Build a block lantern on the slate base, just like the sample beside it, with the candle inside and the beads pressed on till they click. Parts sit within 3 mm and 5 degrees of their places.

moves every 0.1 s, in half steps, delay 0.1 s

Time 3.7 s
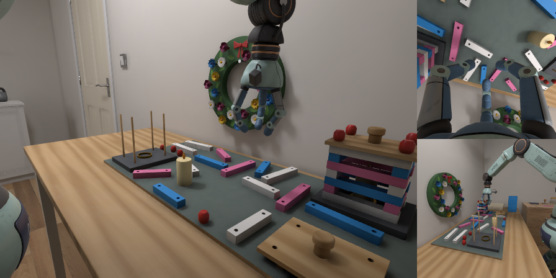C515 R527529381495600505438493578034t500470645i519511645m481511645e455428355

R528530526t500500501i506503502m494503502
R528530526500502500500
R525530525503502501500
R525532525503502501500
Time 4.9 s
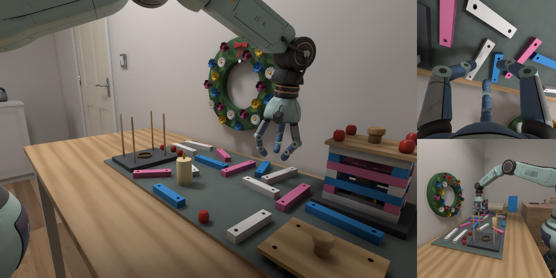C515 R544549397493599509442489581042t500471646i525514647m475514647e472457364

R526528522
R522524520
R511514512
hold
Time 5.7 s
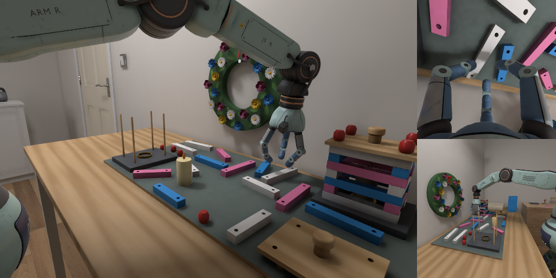C515 R549554401493599510443488581042t500471646i525514647m475514647e475467365

hold
R503528498500502500500
R508554498501504502500t500504500i495497500m505497500
R506552499
R502530499t500504500
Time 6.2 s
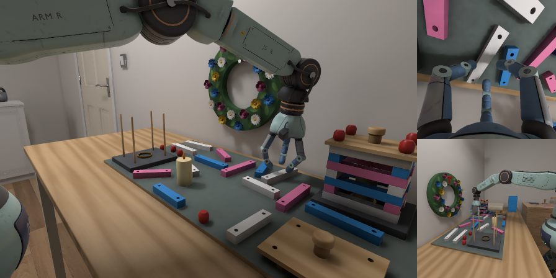C515 R550562401492599510445487582038t500473646i523513647m477513647e477474365

R498512501t500504501i495497500m505497500
Rt500504500i495497500m505497500
Rt500499500i495497500m505497500
R500502500i495497499m505497499
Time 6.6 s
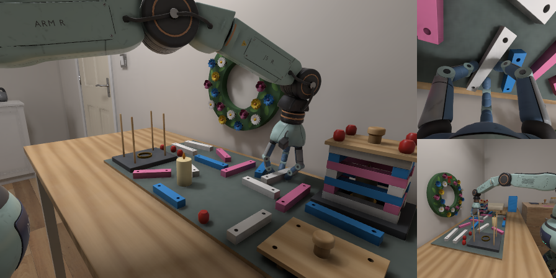C515 R550564401493599510445487582029t500475647i518511647m482511647e477475365

Ri495496499m506496499
Ri495496499
Ri495497500m505497500
Ri495497500m505496500
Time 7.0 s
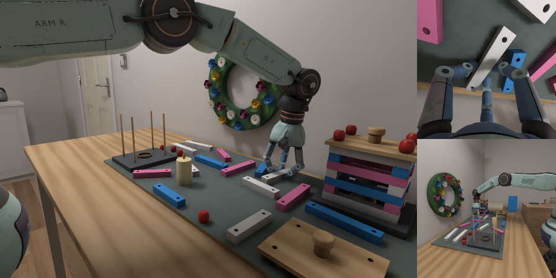C515 R549564401493599510445487582023t500473647i514509647m487509647e477475365

R500496500i500499499m505496499
R500474500i501499499m506495499
R500446500t500503499i497497498m503497498
R498416501500498500500t500507498i492494497m506495496
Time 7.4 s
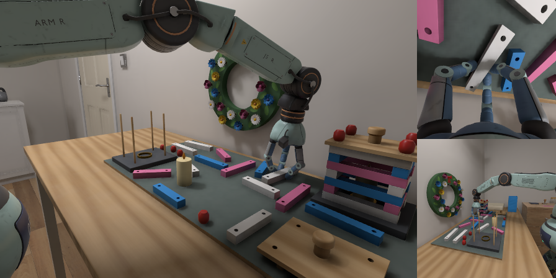C515 R550560401493599510445487582020t500472647i512508647m491507648e476471365

R494402501t500509497i489493495m508494494
R484396504500496500500i493495496
R473398508i496496498m505494497
R455406514498496501500m504494497
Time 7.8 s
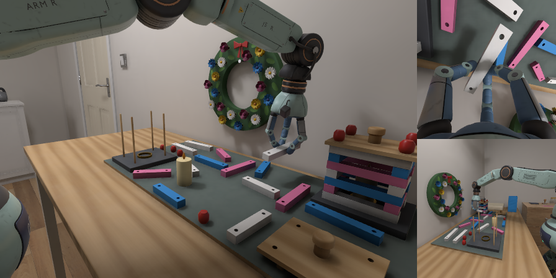C515 R547539402493599510443487581014t500472647i507506645m494506645e472457365

R436418517498496501500i497495498m503494497
R421434523498496501500
R409450526498496501500
R403470527500496500500
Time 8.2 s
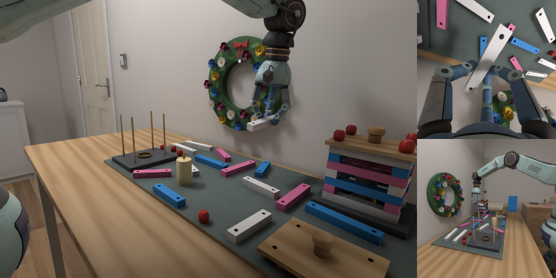C515 R535524405493599510441488580014t500472647i507506646m494506645e463441365

R401484528500496500500
R397492530498496501500i498494498m502493498
R397498530498496501500
R399502529498496501500
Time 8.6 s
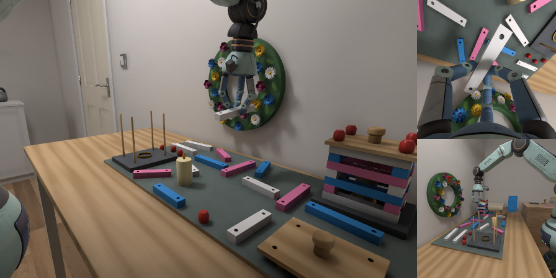C515 R511520412493599509438489578014t500472647i507505646m493505646e444423366

R396502531501496502500
R397500530501496502500
R399500529498496501500
R399500529498496501500
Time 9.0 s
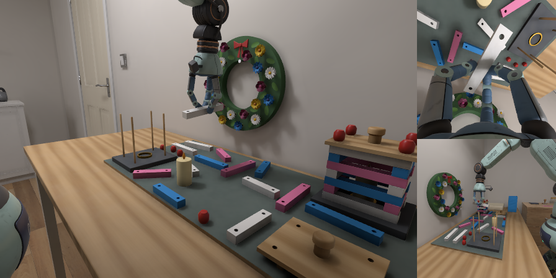C515 R488520418493599508436489576014t500472647i507505646m493505646e432415365

R397502530500496500500
R396502531501496502500
R397500530499496503500
R401500528498496501500t500510496i499494498m502494498
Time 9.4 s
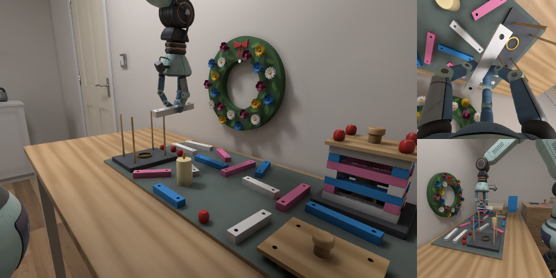C515 R465521425493599507434490574014t500472647i507505646m493505646e422410364

R409502526500496500500
R429502521
R450500514501498502500
R474500507
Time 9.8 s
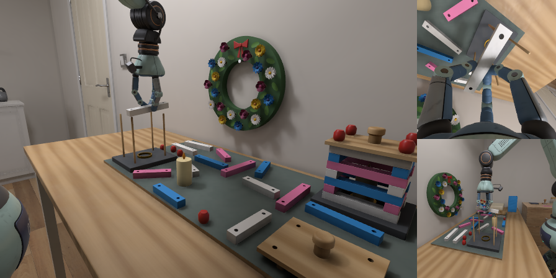C515 R448521430494600507432491573014t500472647i508505646m493505646e416408364

hold
hold
hold
hold
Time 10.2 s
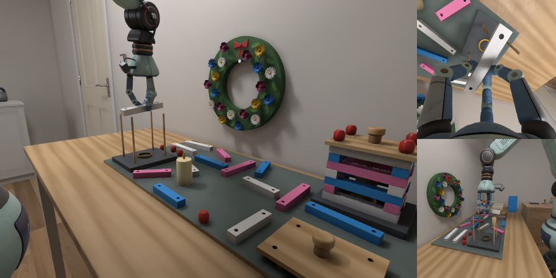C515 R446521430493599507432490572014t500472647i508505646m493505646e416408364

R518504495485500506500
R534512490474500510500
R529522495479500507500
R511528499
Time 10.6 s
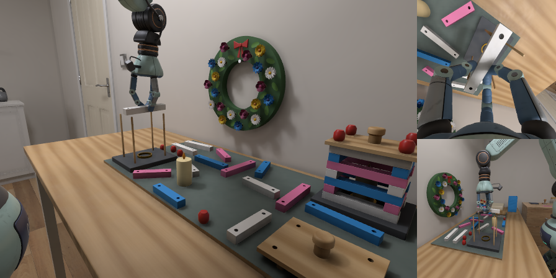C515 R450523429488599496432495573014t500472647i508505646m493505646e421413370

R499540498
R497558499
R501576502
R501590502
